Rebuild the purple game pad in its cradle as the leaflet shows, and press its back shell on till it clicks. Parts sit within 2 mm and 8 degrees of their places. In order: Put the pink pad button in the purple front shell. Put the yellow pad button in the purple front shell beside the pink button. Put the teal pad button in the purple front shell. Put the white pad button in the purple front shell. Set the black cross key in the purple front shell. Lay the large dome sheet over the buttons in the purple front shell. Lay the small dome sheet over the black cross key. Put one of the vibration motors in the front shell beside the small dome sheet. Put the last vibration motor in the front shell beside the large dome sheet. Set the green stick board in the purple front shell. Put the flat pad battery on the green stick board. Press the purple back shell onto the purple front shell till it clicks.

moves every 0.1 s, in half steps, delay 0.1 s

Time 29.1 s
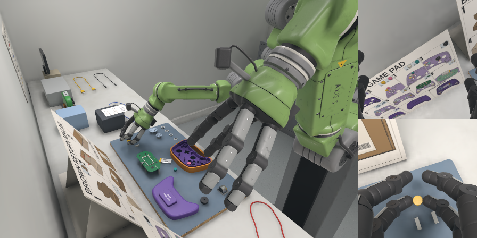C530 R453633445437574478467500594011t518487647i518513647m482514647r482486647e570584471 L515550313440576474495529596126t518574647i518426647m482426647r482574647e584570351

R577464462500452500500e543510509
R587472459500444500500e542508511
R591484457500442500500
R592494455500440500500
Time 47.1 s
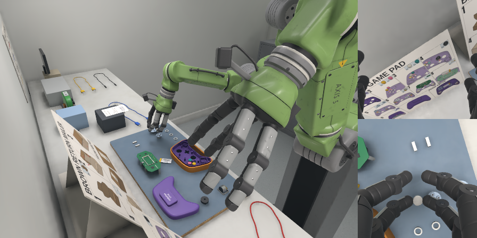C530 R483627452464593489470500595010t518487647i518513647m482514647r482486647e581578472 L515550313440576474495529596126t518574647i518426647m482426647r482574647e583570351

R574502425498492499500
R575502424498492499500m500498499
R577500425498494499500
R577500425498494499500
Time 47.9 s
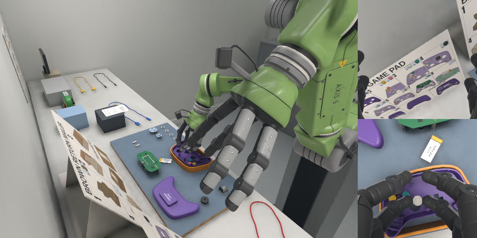C530 R513630421466593485462501592011t518487647i518513647m482513646r482486647e598579474 L515550313440576474495529596126t518574647i518426647m482426647r482574647e583570351

R525526476
R513514489498498499500r500502499
Rm500498500
R502500501
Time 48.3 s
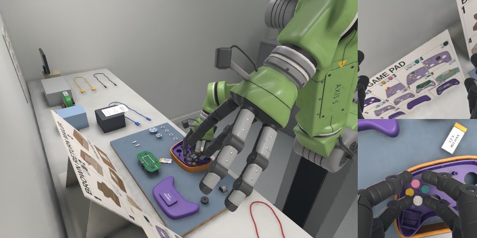C530 R517634418466593484460501592011t518487647i518513647m482514647r482487647e599579474 L515550313440576474495529596126t518574647i518426647m482426647r482574647e583570351

Re500532500
Re500532500
Re500522500
hold
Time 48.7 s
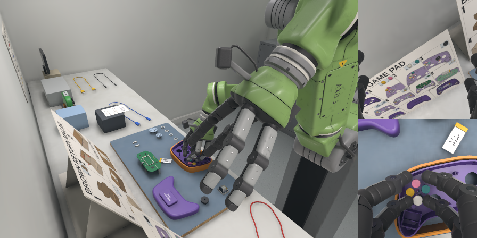C530 R516634418466593484460502592011t518487647i518513647m482514647r482487647e599583474 L515550313440576474495529596126t518574647i518426647m482426647r482574647e583570351

hold
Rm500497499
Rr500502499
R503498502
R502498504
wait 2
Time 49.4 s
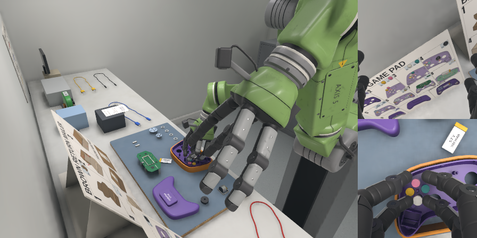C530 R517634418466593484460502592011t518487647i518513647m482513647r482487647e599583474 L515550313440576474495529596126t518574647i518426647m482426647r482574647e583570351

Rm500497498
hold
R502504501
R502510504m500498499
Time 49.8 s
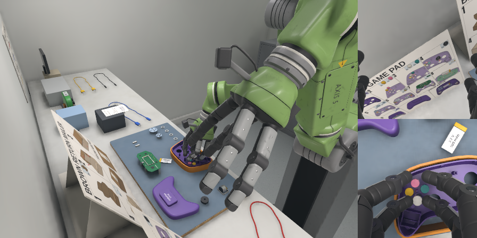C530 R517634418467593484460502592011t518487647i518513647m482513646r482486647e599583474 L515550313440576474495529596126t518574647i518426647m482426647r482574647e583570351

R502512504
R502510504
R502506501
Rm500498500
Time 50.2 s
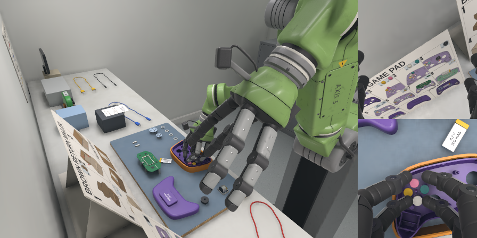C530 R517637418467593484460502592011t518487647i518513647m482513646r482487646e600583474 L515550313440576474495529596126t518574647i518426647m482426647r482574647e583570351

hold
hold
hold
hold
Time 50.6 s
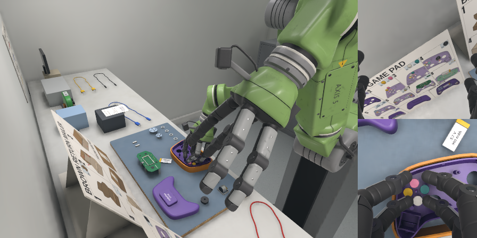C530 R517637418467593484460502592011t518487647i518513647m482514647r482487646e599583474 L515550313440576474495529596126t518574647i518426647m482426647r482574647e583570351

Rt500496500i500504500m500502499r500498499
Rm500503499r500497499
Rr500496500
Rm500503500
hold
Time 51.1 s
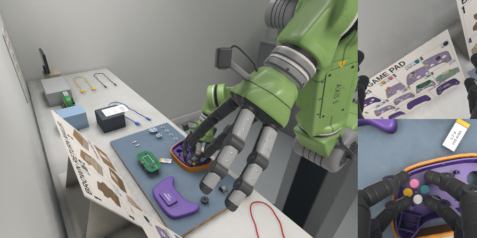C530 R517637418467593484460502592018t518483647i518517647m482516646r482484646e599583474 L515550313440576474495529596126t518574647i518426647m482426647r482574647e583570351

Rm500501501
hold
hold
R500486503t500494500i500506500m500506500r500494501
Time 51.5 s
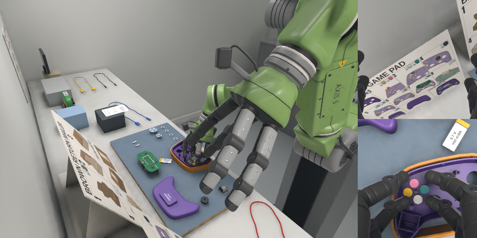C530 R517637418467593484460502592018t518483647i518517647m482518647r482483646e599583474 L515550313440576474495529596126t518574647i518426647m482426647r482574647e583570351

R502472501499500502500t500492500i500508500m500507500r500492501
R504464491499496502500m500507500
R506464478498492503500t500497500r500496500
R509476454497484508500
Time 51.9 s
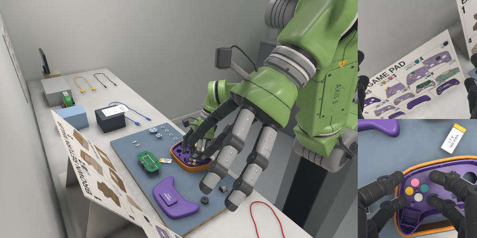C530 R517631417466592483458502591033t518475647i518524647m482524647r482476647e599582474 L515550313440576474495529596126t518574647i518426647m482426647r482574647e583570351

R512490432496478509500
R515496415493472512500
R519498405491468513500
R520498401491464513500
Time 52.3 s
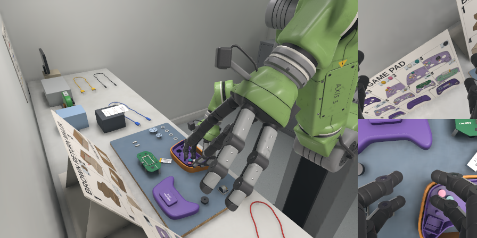C530 R520629398463588471440501580034t518475647i518525647m482525647r482475647e597583471 L515550313440576474495529596126t518574647i518426647m482426647r482574647e583570351

R519500403489464515500
R516510413489468512500
R514522426489474509500
R510526448491480506500
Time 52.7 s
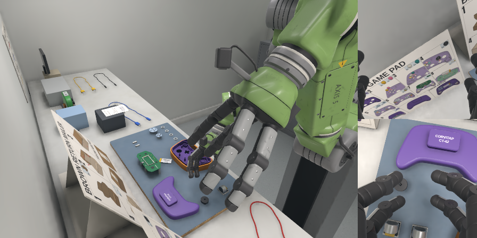C530 R523631378463583457424500565034t518475647i518525647m482525647r482475647e593585466 L515550313440576474495529596126t518574647i518426647m482426647r482574647e583570351

R508524469495486504500
R504514488
hold
hold
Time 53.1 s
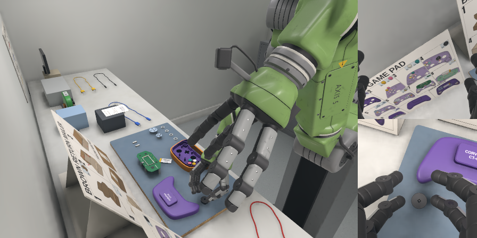C530 R524634374465581453420500560034t518475647i518525647m482525647r482475647e593586465 L515550313440576474495529596126t518574647i518426647m482426647r482574647e583570351

hold
R502500501500496500500
R502500501500492500500
R500502503499484502500
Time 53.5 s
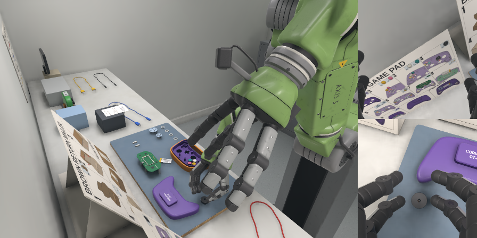C530 R524634373466581452418500557034t518475647i518525647m482525647r482475647e592586465 L515550313440576474495529596126t518574647i518426647m482426647r482574647e583570351

R500502503499476502500
R502504501498468499500
R502506501498466499500
R500508503500468500500
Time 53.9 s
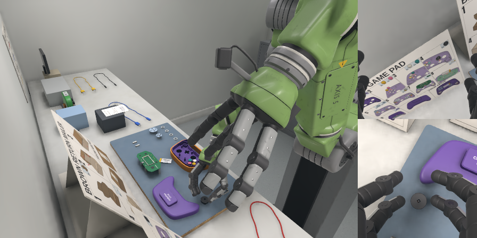C530 R524635373476581446409500541034t518475647i518525647m482525647r482475647e591587465 L515550313440576474495529596126t518574647i518426647m482426647r482574647e583570351

R500512503500472500500
R502512501500478500500
R502514501500488500500
R503516502500494500500
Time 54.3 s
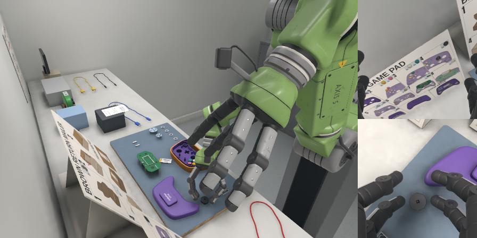C530 R525638373486581443403500524034t518475647i518525647m482525647r482475647e588587463 L515550313440576474495529596126t518574647i518426647m482426647r482574647e583570351

R503516502
hold
R500502503
hold
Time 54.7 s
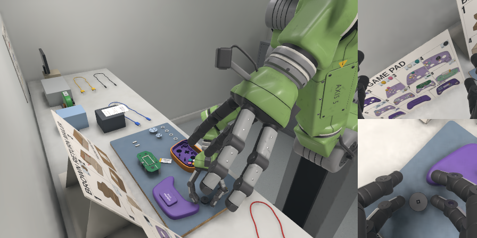C530 R525641373487581442402500522034t518475647i518525647m482525647r482475647e588588463 L515550313440576474495529596126t518574647i518426647m482426647r482574647e583570351

hold
Rt500503500i500497500m500497500r500503500
Rt500505500i500495500m500495500r500505500
R502502501t500505500i500495500m500495500
Rt500503499i500495499m500495499r500506499
Rt500503499i500494498m500494498r500507498
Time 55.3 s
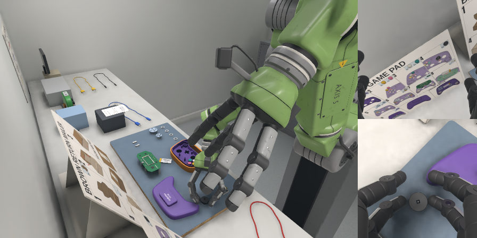C530 R525641373487581442402500522024t518480646i518520647m482521647r482477647e588588463 L515550313440576474495529596126t518574647i518426647m482426647r482574647e583570351

Rt500503499r500507498
Ri500497499
hold
Rt500498501i500504502m500501501r500502501
Rm500502501
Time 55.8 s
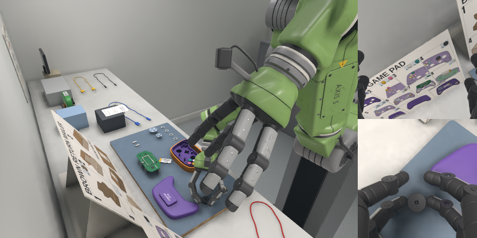C530 R525641373487581442402500522018t518483646i518516645m482519646r482479646e588588463 L515550313440576474495529596126t518574647i518426647m482426647r482574647e583570351

R500500503
R500492503m500501501r500502500
R500482503500502500500
R499470512500506500500m500499500
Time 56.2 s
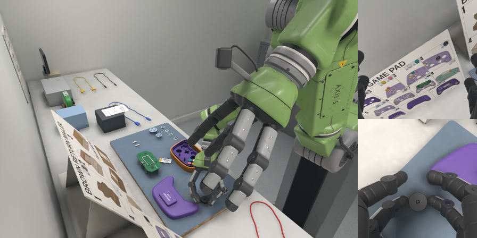C530 R525638374487581443403500523023t518481646i518519647m482521647r482480647e588587463 L515551313440576474495529596126t518574647i518426647m482426647r482574647e583570351

R496462526500512500500
R491460553499522502500r500500499
R488460575499534502500m500498499
R483466594500542500500
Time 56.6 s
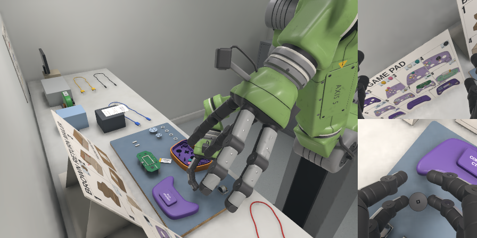C530 R522631384477581445408500538023t518481646i518520647m482521647r482480646e594586469 L515550313440576474495529596126t518574647i518426647m482426647r482574647e583570351

R478472605500548500500
R477484610500552500500r500501500
R476494611500552500500m500498500
R476500611502552501500
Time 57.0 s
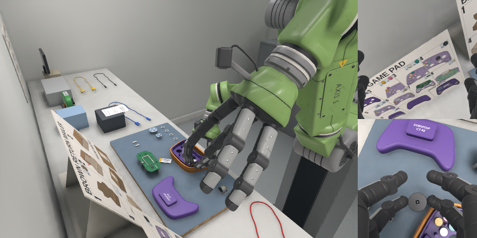C530 R516627410458581458431501572023t518481646i518520647m482520647r482479646e605584478 L515550313440576474495529596126t518574647i518426647m482426647r482574647e583570351

R477504610502550501500r500502500
R481514600502546501500
R485524585500540500500
R489528563500530500500
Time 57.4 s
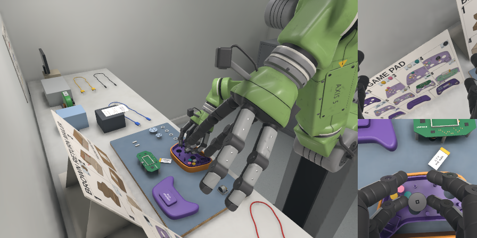C530 R512630428448581472454501589023t518481646i518520647m482520647r482480647e613583482 L515550313440576474495529596126t518574647i518426647m482426647r482574647e583570351

R493526540502520501500r500502500
R499516519m500498499
hold
Rr500503499
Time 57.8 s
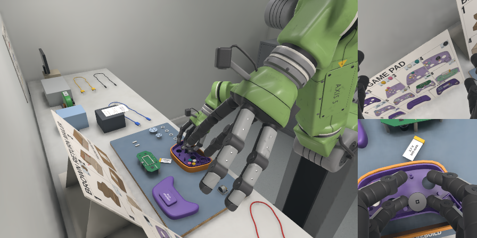C530 R511634434445581477462500592023t518481646i518520647m482519647r482480647e614584482 L515550313440576474495529596126t518574647i518426647m482426647r482574647e583570351

hold
R502500501m500499499
R499506502
R497512500500498500500
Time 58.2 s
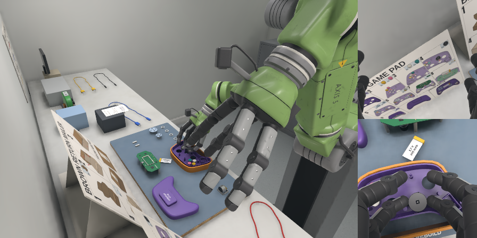C530 R511635434446581477462500592023t518481646i518520647m482520646r482480647e614584482 L515550313440576474495529596126t518574647i518426647m482426647r482574647e583570351

R497512500
R500508500m500498500
R503504502
hold
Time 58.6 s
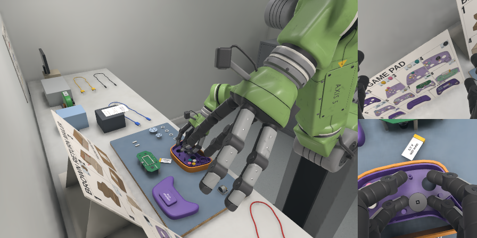C530 R510636434446581477461500592023t518481646i518520647m482520646r482480647e614584482 L515550313440576474495529596126t518574647i518426647m482426647r482574647e583570351

hold
R502500501
Rt500497500i500503500m500501500r500500499
Rt500496500i500504500m500502500r500498499
Rm500503500r500497500
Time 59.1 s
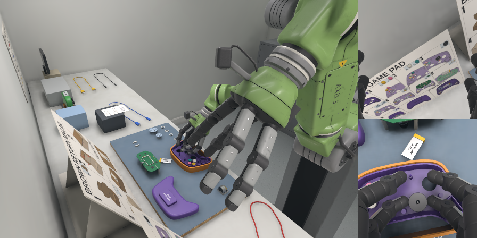C530 R510636434446581477461500592029t518478647i518522647m482520646r482479646e614584482 L515550313440576474495529596126t518574647i518426647m482426647r482574647e583570351

Rm500503500r500497500
Rm500504500
hold
Rm500504501
hold
Rm500504501
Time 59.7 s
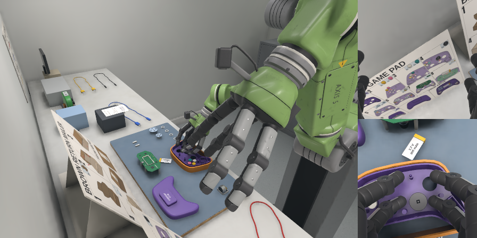C530 R510636433446581477461500592031t518477647i518523647m482523646r482477646e614584482 L515550313440576474495529596126t518574647i518426647m482426647r482574647e583570351

R502498501
R500488503
R500476503
R502472501m500500501
R502474501m500498500
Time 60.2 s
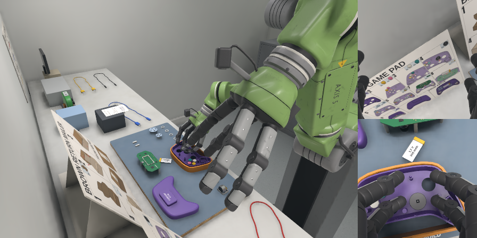C530 R510632434446581477461500592031t518477647i518523647m482526647r482477646e614584482 L515550313440576474495529596126t518574647i518426647m482426647r482574647e583570351

R502482501
R502490501
Re494514498
hold
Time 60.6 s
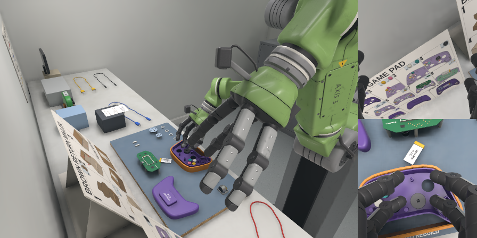C530 R510630434446581477461500592031t518477647i518523647m482524647r482477646e614584482 L515550313440576474495529596126t518574647i518426647m482426647r482574647e583570351

hold
R502498501
hold
Rt500492503i500507502m500507502r500492503
Rt500477505i500524504m500523504r500476505
Rt500462503i500540502m500540502r500460503
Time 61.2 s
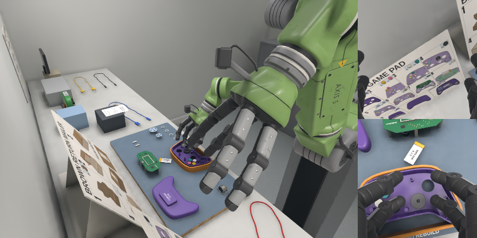C530 R510630434446581477461500592059t518462651i518537650m482537650r482463651e614584482 L515550313440576474495529596126t518574647i518426647m482426647r482574647e583570351

Rt500462499i500542498m500542498r500458498
Rt500470495i500530495m500530495r500471495
Ri500515496m500515496
hold
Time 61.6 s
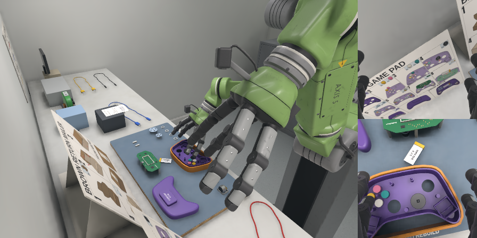C530 R510630434446581477461500592126t518427647i518572647m482572647r482428647e614584482 L515550313440576474495529596126t518574647i518426647m482426647r482574647e583570351

Rr500498499
Rt500506500i500498500m500498500r500502500
R498498503501496498500t500513500i500492500m500492500r500508500
R494500508501490496500t500512500i500488500m500488500r500512500
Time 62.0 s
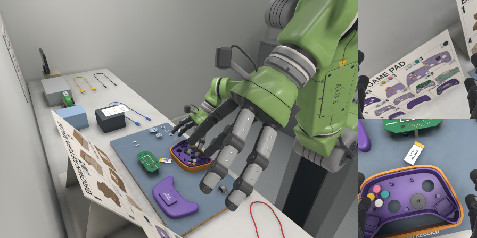C530 R510630434447581476459500591118t518435647i518568647m482568647r482432647e613584481 L515550313440576474495529596126t518574647i518426647m482426647r482574647e583570351

R488500513503482492500t500510500i500489500m500489500r500511500
R481502519507474488500t500506500i500489500m500490500r500511500
R476500522508468486500t500505500i500489500m500489500r500511500
R473500527511464485500t500504500i500489500m500489500r500511500
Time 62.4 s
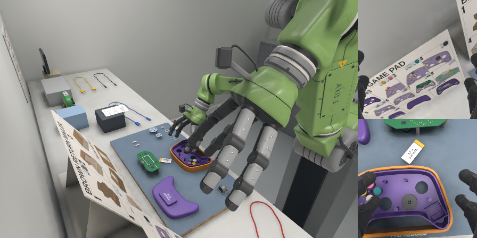C530 R506631437458586471444500583097t518443647i518556647m482557647r482444647e607584477 L515550313440576474495529596126t518574647i518426647m482426647r482574647e583570351

R473502530512462487500t500505500i500489500m500490500r500511500
R474500528512462487500t500507499i500489496m500489497r500511495
R474500528514462488500t500508499i500489492m500489493r500511491
R474500528515462489500t500508500i500488487m500488488r500512486
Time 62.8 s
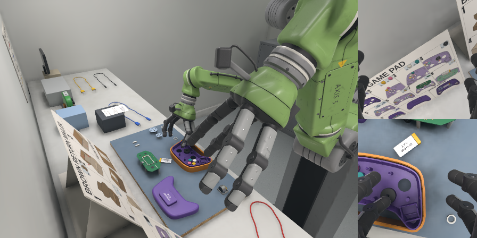C530 R500631444477593470420500560072t518452646i518539642m482540643r482461641e592582474 L515550313440576474495529596126t518574647i518426647m482426647r482574647e583570351

R476502530515462489500t500509496i500488487m500488486r500511488
R476502530517462490500t500509493i500496493m500495492r500504493
R477500528517462490500t500509490i500497496m500497495r500504497
R477500528517462493500t500511487i500498498m500498498
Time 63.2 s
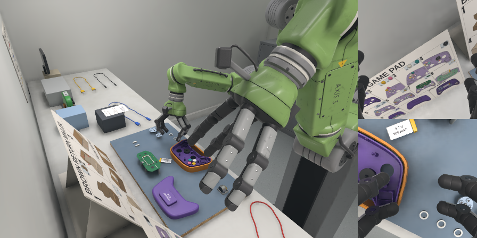C530 R496632449491597476408500538054t518462640i518532632m482532632r482468631e578579473 L515550313440576474495529596126t518574647i518426647m482426647r482574647e583570351

R476502530518462496500t500508496r500502499
R478502531518462496500t500500502i500496498m500496498r500504498
R478500531520462497500t500497501i500499500m500499500r500501500
R478502531520464500500t500501495
